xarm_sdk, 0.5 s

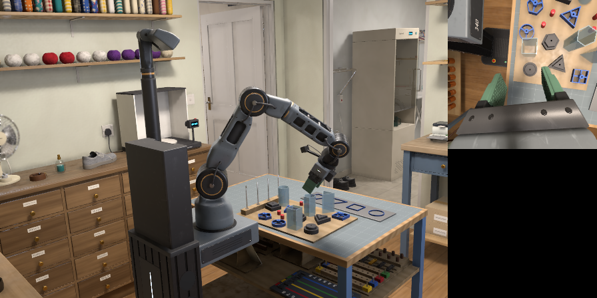R 374 -196 201, -14 51 -85, 96 27 0, 65. Base. Camera -852 -1131 695, 64 74 -22, 75 -66 -6
arm.set_servo_cartesian([374.2, -196.5, 200.5, 179.9, -32.2, 105.8])
arm.set_gripper_position(588)
base.move(0.0, 0.0, 0.0)

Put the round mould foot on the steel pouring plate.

arm.set_servo_cartesian([386.2, -178.0, 99.0, 180.0, -40.1, 87.9])
base.move(-0.1, 0.0, 0.0)
